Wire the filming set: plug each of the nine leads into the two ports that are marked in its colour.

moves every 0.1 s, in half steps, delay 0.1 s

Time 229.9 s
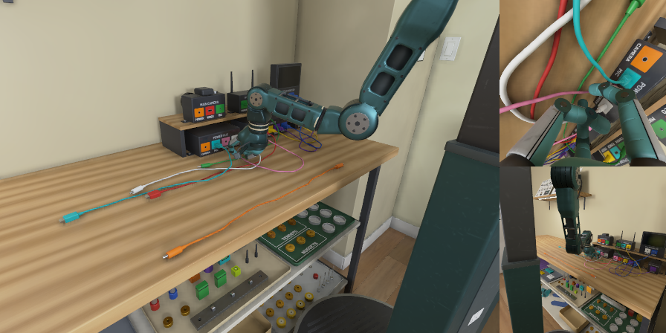C524 R494586470463571561463429560028t500529606i517510652m484509652e570542420

R495474512
R496486506
R498492502
hold
hold
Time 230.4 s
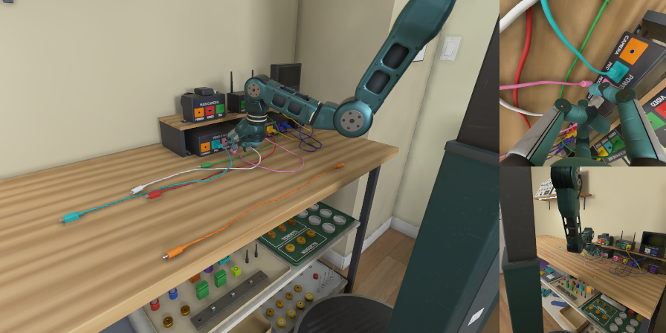C524 R493581472463571561463429560029t500529606i517510652m483510653e567541422

hold
hold
R493512512500494500500
R485524525500488500500
R485530525500490500500
R489528517500492500500
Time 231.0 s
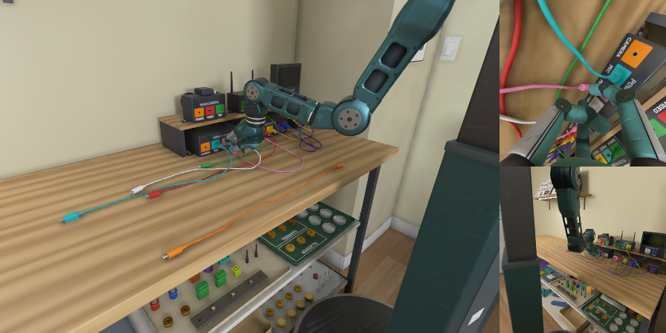C524 R491584475460571559460429558029t500529606i517510652m483510653e566540423

R494520508
R498512502
R502508500
hold
hold
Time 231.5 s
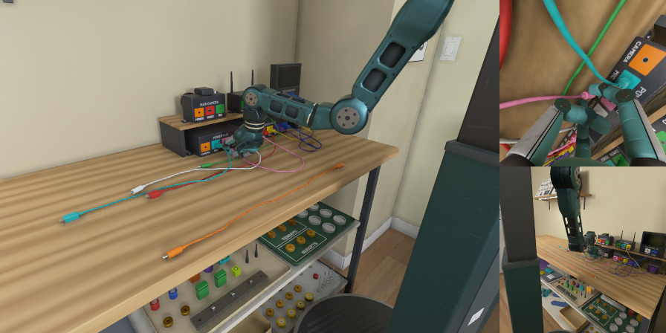C524 R490588477459570558459429557029t500529606i517510652m483510653e566540424

hold
Ri492495500m508495500
Ri483490492m518490491
Ri482490491m520489488
Ri481489487m517490489
Ri481489487
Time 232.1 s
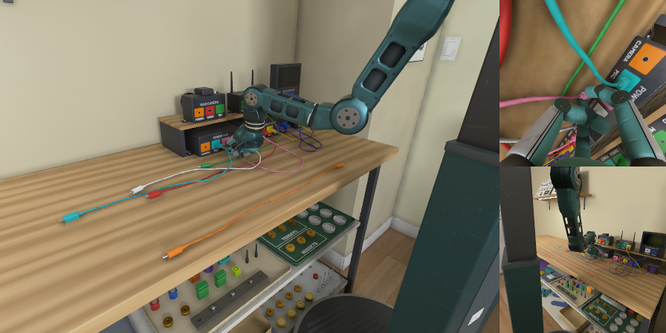C524 R490588477459570558459429557021t500529606i511506651m488507652e566540424

R500502498
hold
Rt500500499m517490489
R500502500
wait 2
R504480496500498500500
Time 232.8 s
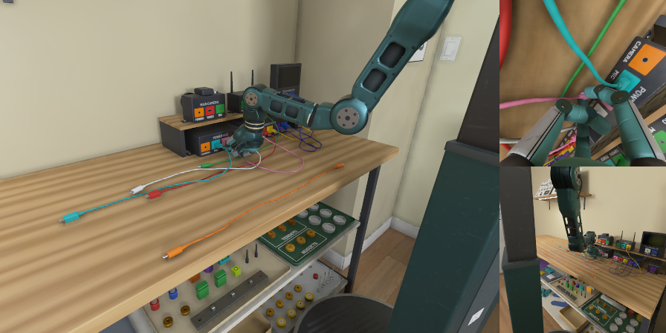C524 R490588477459570558459429557020t500529605i510506650m488507652e566540424

R508460492500494500500
R509456489500486500500
R510468491500482500500
R498488504500486500500
R487504519
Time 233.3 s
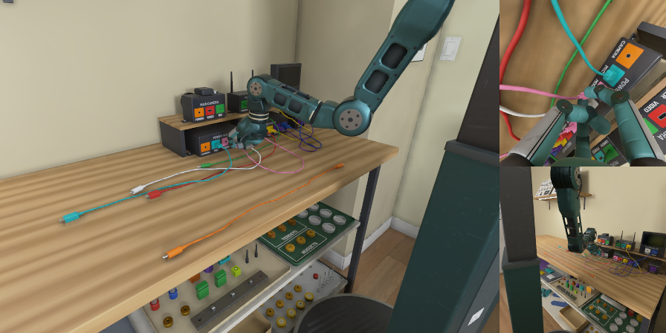C524 R492580475454570554454429553020t500529605i510506650m488507652e568541424

R485508519
R491506511
hold
R500498500500500500500
hold
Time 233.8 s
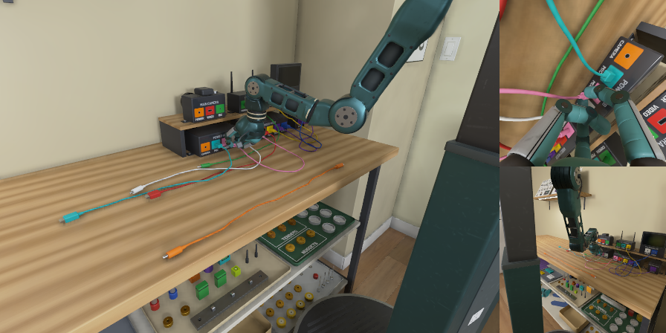C524 R489581478452570553453429552020t500529605i510506650m488507652e566540426

hold
R496500504500502500500
R490500509502504502500
R491500511
R492500508
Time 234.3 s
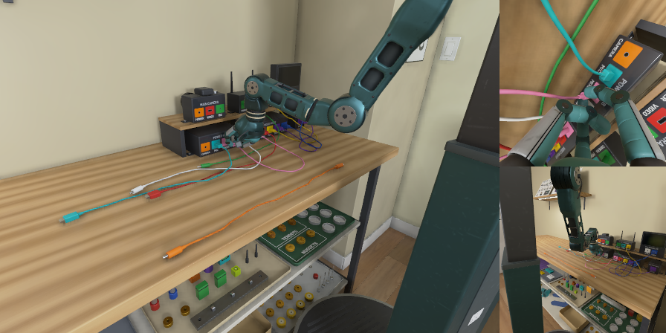C524 R488581479453570554454429553020t500529605i510506650m488507652e565539426

R494498508
R496498506
R496500504
R496500504
R496500504
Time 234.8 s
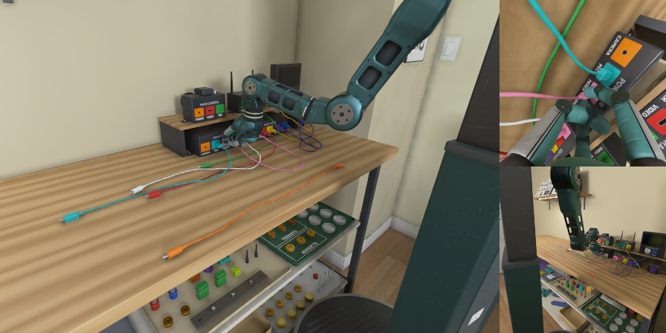C524 R487581480453570554454428552020t500529605i510506650m488507652e563538427

hold
hold
R496500506
R494500508500502502500
R492500508
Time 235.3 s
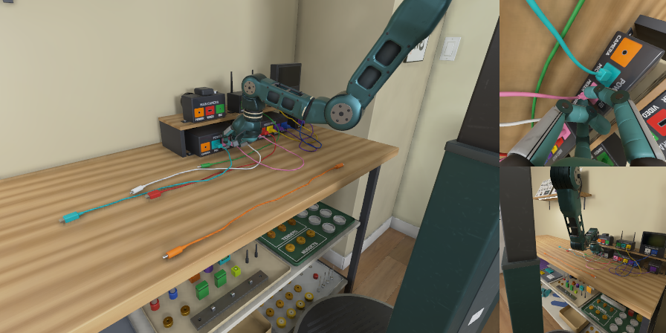C524 R487581480453570554454428552020t500529605i510506650m488507652e563538428

R492500508
hold
hold
R498500504
R500498502
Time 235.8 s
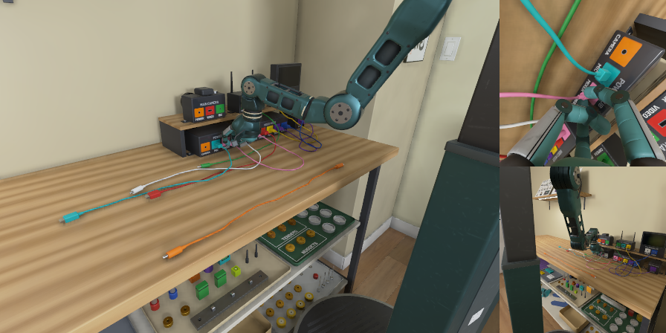C524 R486581481453570554455428553020t500529605i510506650m488507652e562538428

R500500500
hold
hold
hold
Rt500500499i499499497m498501499
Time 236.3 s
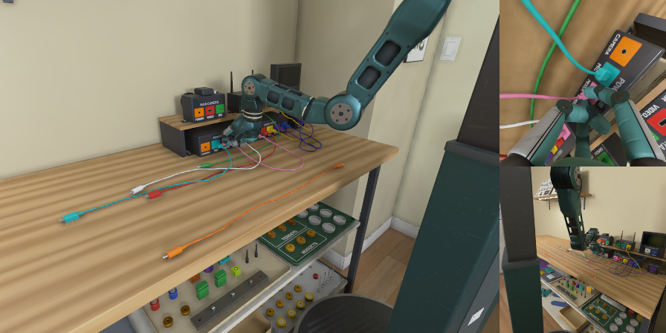C524 R486581481453569554455428553020t500529605i510506650m488507652e563538428

Ri509505499m493504500
Rm491505499
Rt500500501i510506498m492505499
Rt500500502i503502502m500500501
Ri499499503m504498501
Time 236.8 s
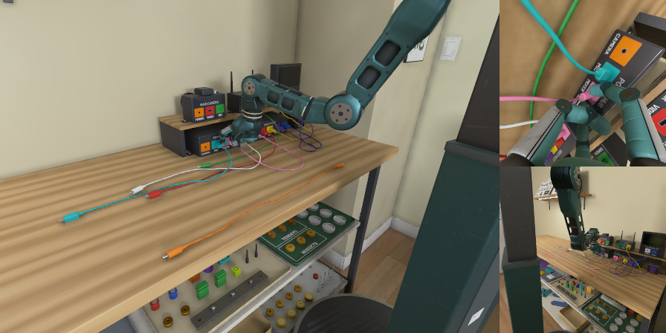C524 R486581481453569554455428553034t500529605i519511648m479512651e563538428

Ri496498503m505497501
Ri496498502
hold
Rm501499501
hold
hold
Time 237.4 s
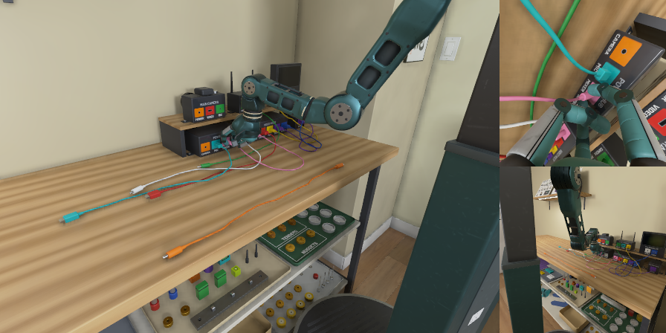C524 R486581481453569554455428553027t500529606i516509652m484509653e563538428

R508500494500498498500
R515502487498496496500
R515502489
R510500493
hold
hold
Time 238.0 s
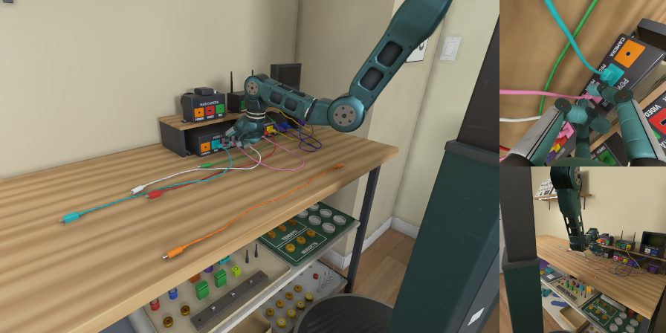C524 R489581479453571553453429553027t500529606i515509652m484509653e565539426

hold
hold
R500500500500498500500i490494499m508495500
Ri482490491m519489490
Ri483490490m518490489
Ri484491488m517490488
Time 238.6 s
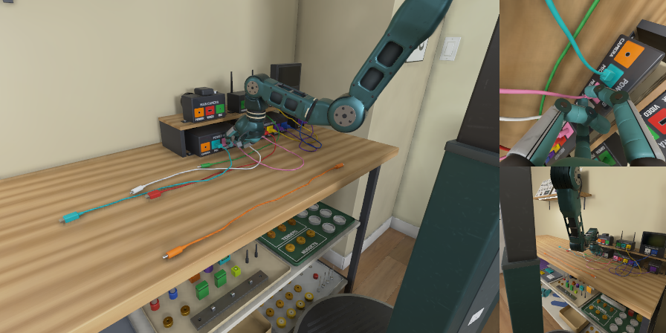C524 R489581479452571553453429552017t500529606i509505651m490506652e565539426

Ri481489486m519489486
Ri481489486
Rt500500499
hold
Rt500500499
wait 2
R498500500
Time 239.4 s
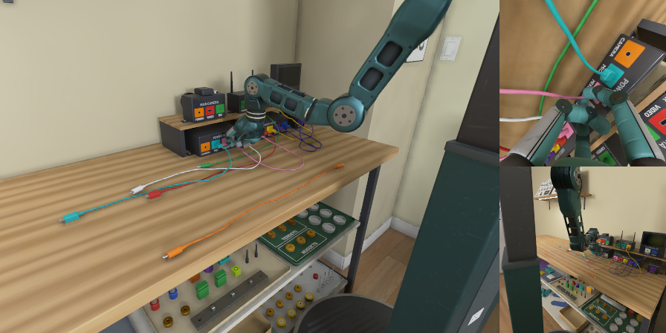C524 R489581479453571553453429552016t500529605i508505650m491505651e565539427

R496500502
R492498506
R487496511
R481496517t500500502
R477494523t500500499
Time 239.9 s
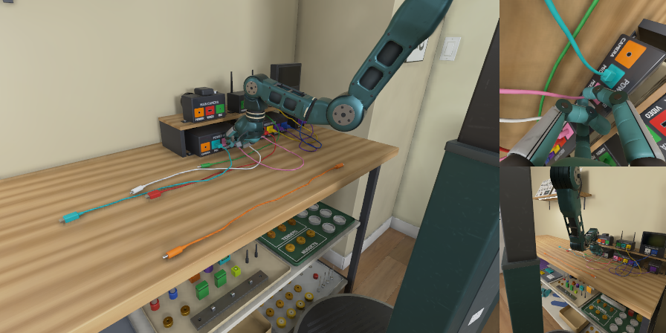C524 R488582479453571552452430553016t500529605i508505650m491505651e564539427

R473492525502500502500t500500499
R473492525
R473490527
R475492525t500500501
R485492517
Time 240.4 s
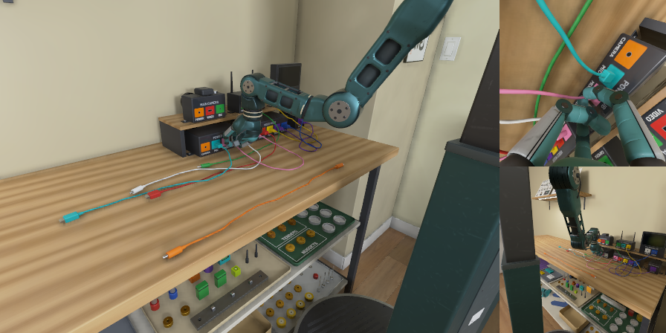C524 R487582480455573552451431554015t500529605i508505649m492505650e561537429

R492494506
R494494504
hold
R494494506
hold
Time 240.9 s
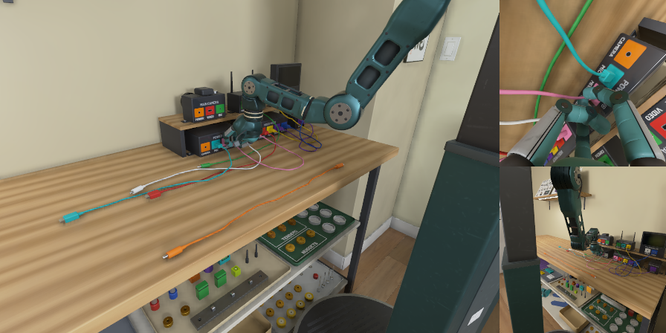C524 R487582480454572552452430553015t500529606i508505649m492505650e563538428

Rt500500499i497499497m502499497
Ri509505499m491505499
Ri509505499m490505499
Rt500500501i509505499m490506499
Ri509505501m492504501
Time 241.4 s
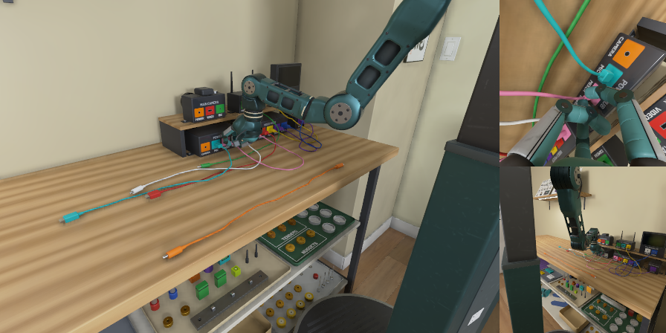C524 R487581481453571553452429552024t500529605i513508648m486508649e563538428

Rt500500502i503502503m498501503
Ri499500504m501499503
Rm503498502
hold
Ri498499501
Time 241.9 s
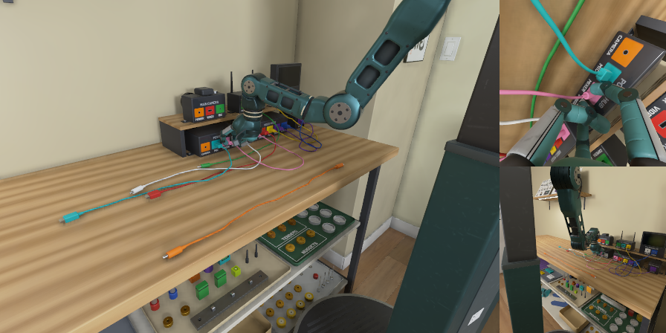C524 R487581481453571553452429552032t500529607i519511652m481511652e563538428

hold
hold
R503478480502498506500m500500501
R506452460507494512500
R503424442509486518500
R497406436511478521500
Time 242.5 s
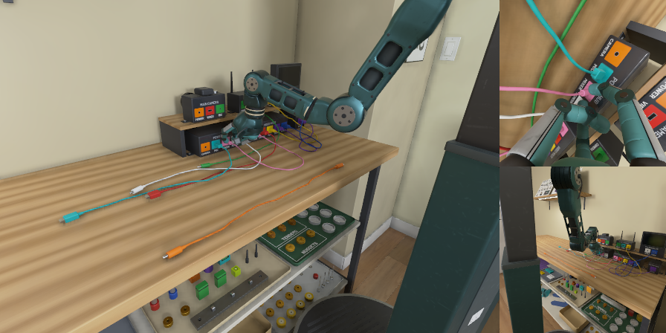C524 R487576477449568553454426550029t500529607i517510653m482510653e565540425

R484400435515464521500
R475404437517452517500
R465424448517444509500
R460448458516440503500
R458476468516438495500
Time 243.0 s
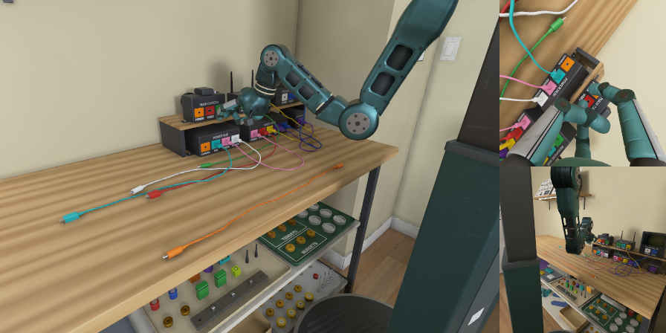C524 R482552460423552537454415524029t500529607i517510653m482510653e569542421

R459498478513438489500
R463518488509438483500
R472538494505440480500
R484558501501440476500
R494576504497444474500
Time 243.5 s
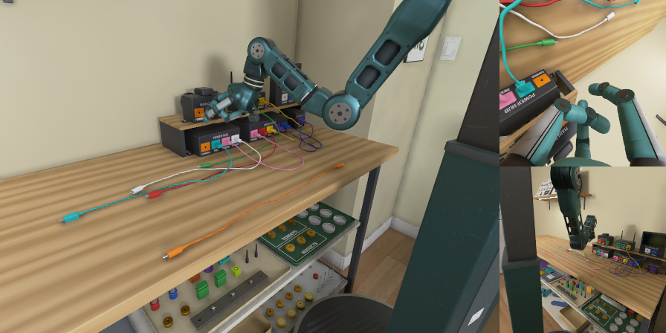C524 R472553453419559496442420485029t500529607i517510653m483510653e560537427

R502590506493456476500
R510596505493470482500
R512582501495484490500
R508560500500494496500
R504536498
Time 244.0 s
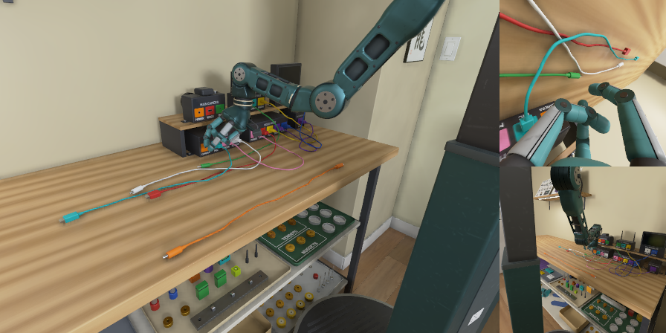C524 R473576453437570467438429467029t500529607i517510653m483510653e555532434

R502518498
hold
hold
hold
hold
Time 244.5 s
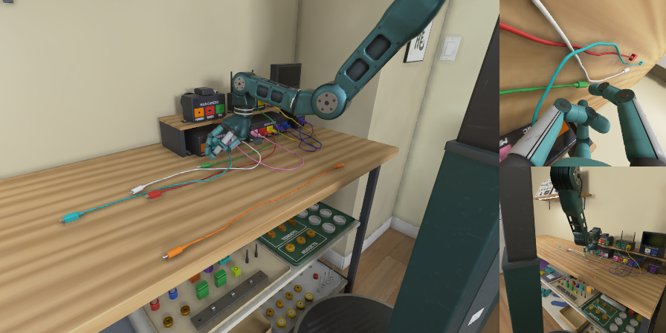C524 R473581453438571467438429466029t500529607i517510653m483510653e555533433

R496512500500498500500
R492524498
R490530499498498500500
R494528498
R498520500
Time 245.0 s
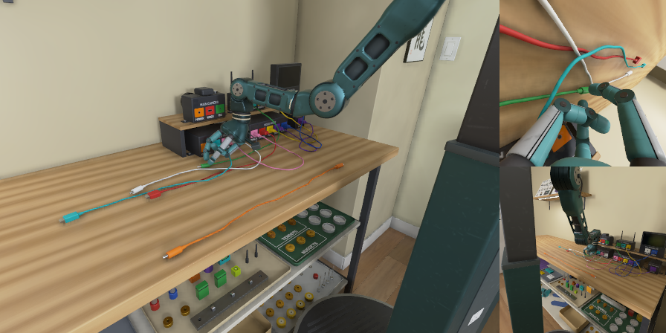C524 R472586453438571466438429466029t500529607i517510653m483510653e554532434

R500514500
hold
hold
hold
Ri483490493m516491494
Ri482490491m518490491
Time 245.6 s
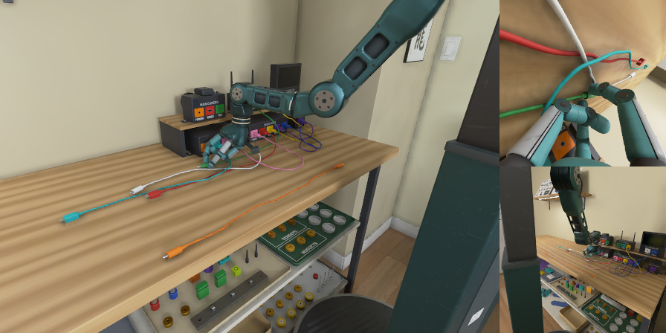C524 R472588453438571466438429466029t500529607i517510653m483510653e554532434

Ri482490490m518490490
Ri481489487m519489487
hold
hold
hold
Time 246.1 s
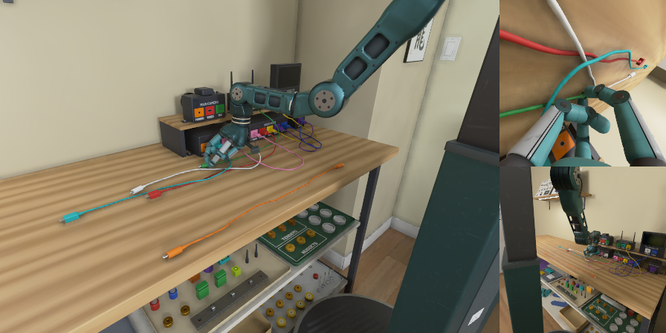C524 R472588453438571466438429466020t500529607i511506651m489507651e554532434

Rt500500498
hold
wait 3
R500498500
R500488500e498484500
R500470500e498466500
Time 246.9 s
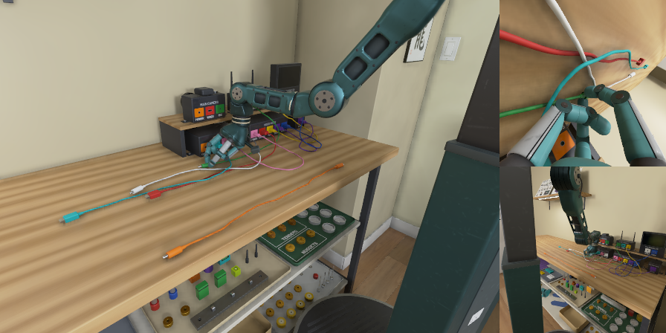C524 R472588453438571466438429466020t500529605i510506651m489507651e554532434

R500454500e498454500
R500444500e500454500
R500444500e500456500
R500450500e498456500
R500456500e498456500
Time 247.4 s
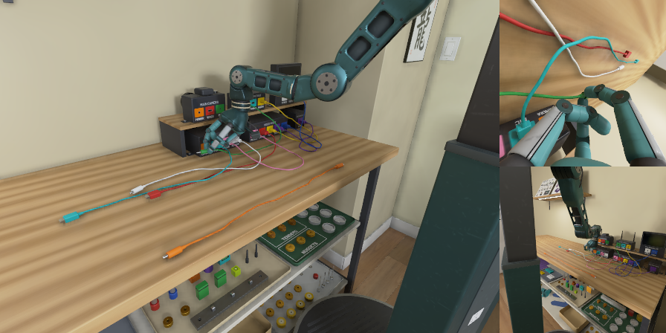C524 R472575453438571466438429466020t500529605i510506651m489507651e554521434

R500458500e498456500
R500460500e498456500
R500468500e498456500
R500482500e498470500
hold
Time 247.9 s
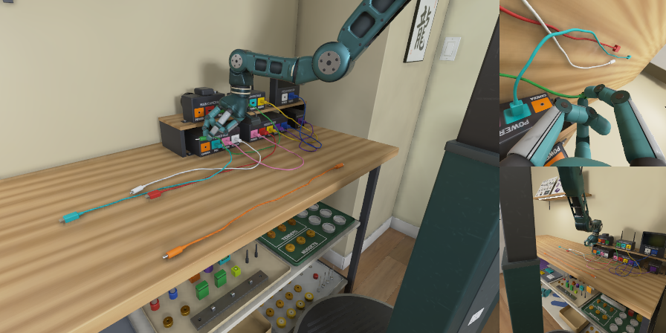C524 R472565453438571466438429466020t500529605i510506651m489507651e554509434

hold
hold
hold
R508496504500514498500
R514490507502530498500
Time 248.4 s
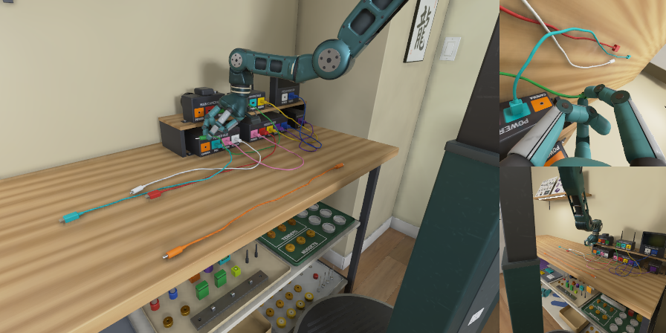C524 R472565453438571466438429467020t500529605i510506651m489507651e554508434

R519486515502548498500
R519482527500558498500
R524480537500564498500
R526478543502566500500
R530478544502568500500
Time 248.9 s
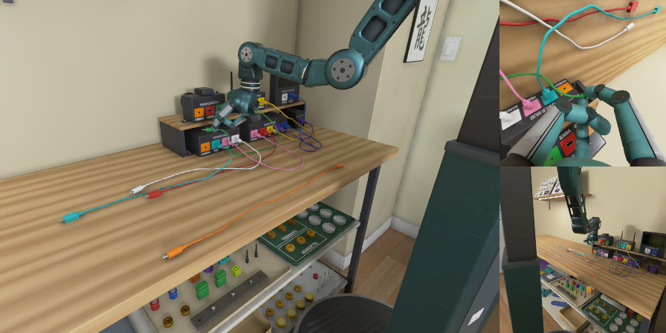C524 R477560461431572500428431500020t500529605i510506651m489507651e561513429

R534478544500568500500
R539478548500568500500
R539480552500566502500
R529482559502560502500
R517486561502554502500
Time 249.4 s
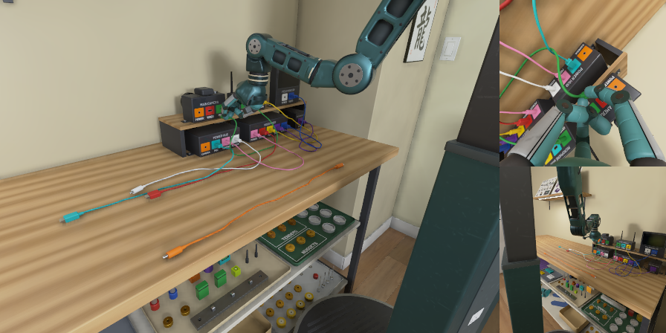C524 R487555475443572540441430541020t500529605i510506651m489507651e565516427

R497490556500536502500
R483496547500518500500
R484498531500506500500
R491498515
hold
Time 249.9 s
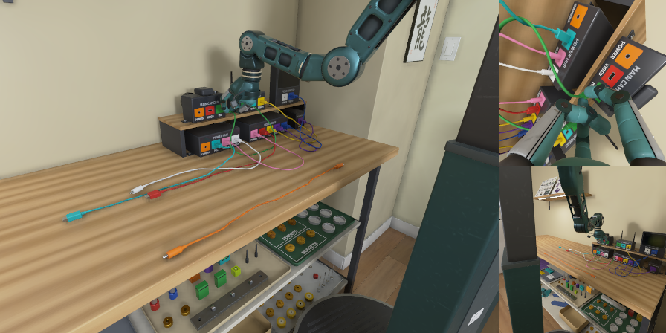C524 R485553487453571552452430553020t500529605i510506651m489507651e560512432

hold
hold
hold
R494500506498502498500
R491500511496502496500
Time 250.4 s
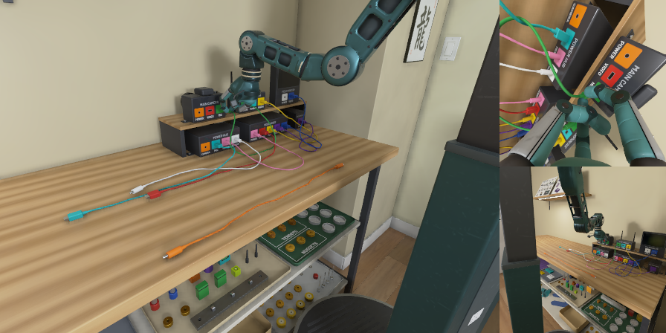C524 R485553487453571552452430553020t500529605i510506651m489507651e559512432

R491500511
R494500508
R496500506
R496498506
R496500504
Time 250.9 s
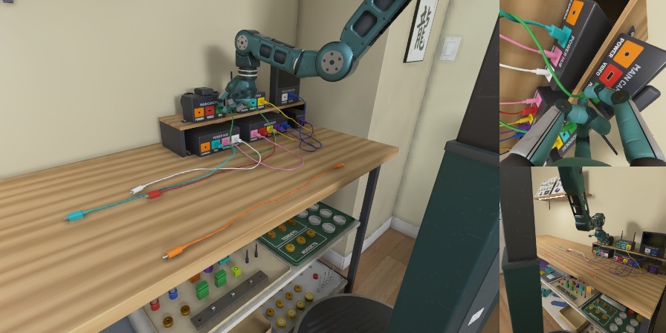C524 R483553489455573551452431554020t500529605i510506651m489507651e556509434

R496500504
hold
R498498502
hold
hold
